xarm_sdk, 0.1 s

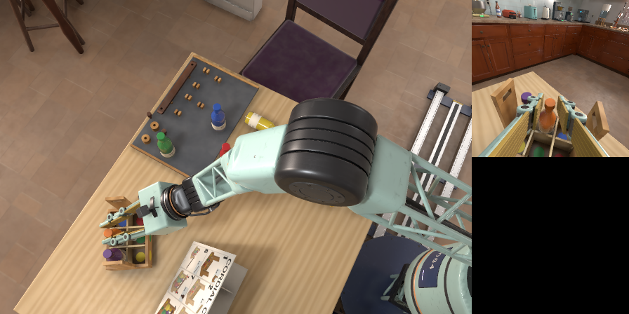R 977 393 164, 59 59 -55, 71 -71 0, 34. Base. Camera 585 357 1276, 17 -28 -94, -86 -51 0
arm.set_servo_cartesian([976.6, 392.6, 163.9, -179.7, -56.9, 44.8])
arm.set_gripper_position(163)
base.move(0.0, 0.0, 0.0)

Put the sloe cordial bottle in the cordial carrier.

arm.set_servo_cartesian([976.6, 392.6, 171.9, -179.7, -56.9, 44.8])
base.move(0.0, -0.1, 0.0)
